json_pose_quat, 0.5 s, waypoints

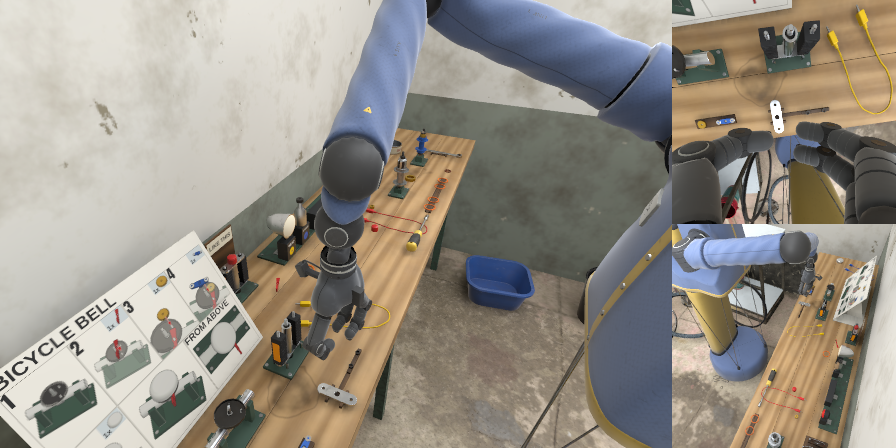R 564 153 148, 0 -1 -100, -14 -99 1, 24, tips 0 -24 158, 15 23 160, -15 23 160. Base. Camera 333 610 736, 39 -75 -54, -88 -47 2
{"arm": {"position": [0.564, 0.153, 0.148], "rotation": [0.006, 0.998, -0.069, 0.002], "gripper": 0.024, "thumb": [0.000, -0.024, 0.158], "index": [0.015, 0.023, 0.160], "middle": [-0.015, 0.023, 0.160]}, "base": [0.000, 0.000, 0.000]}

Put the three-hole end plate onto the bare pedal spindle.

{"arm": {"position": [0.540, 0.164, 0.078], "rotation": [0.008, 1.000, 0.026, 0.000], "index": [0.015, 0.022, 0.160]}, "base": [0.000, 0.000, 0.001]}
